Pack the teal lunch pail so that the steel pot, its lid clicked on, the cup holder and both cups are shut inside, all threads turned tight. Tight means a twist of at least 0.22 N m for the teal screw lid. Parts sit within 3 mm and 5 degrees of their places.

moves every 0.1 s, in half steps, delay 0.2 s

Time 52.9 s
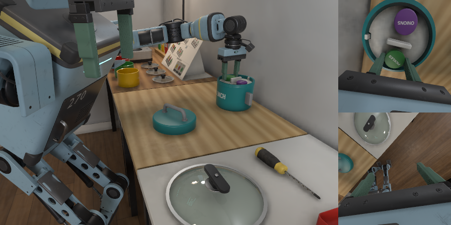C525 R476526349500600500475500403110e403486328 L563581508500600500409500458048e504540556

hold
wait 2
L500488500
L496472496
L475458479500496500500
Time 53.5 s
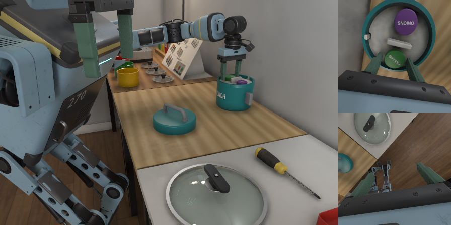C525 R476526349500600500475500403110e403486328 L563581508500600500409500458060e504540556

L453454457500494500500
L433464439500490500500
L419478431500488500500e504488496
L415486427500486502500e503488490
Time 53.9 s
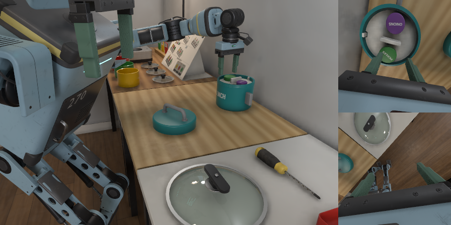C525 R476526349500600500475500403110e403486328 L558573504500600500410500456060e504537556

L415492425500486502500e508490485
L415498423500484502500e513490476
L415502425498484500500
L415506425498484500500
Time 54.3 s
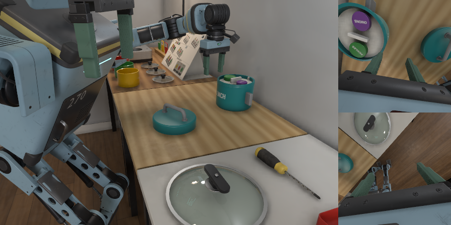C525 R476526349500600500475500403110e404486328 L539570488501600500415501447060e505535554

L415510425500484502500
L415516425500486502500
L417522427498488502500e523492441
L424530434498490502500e521496441
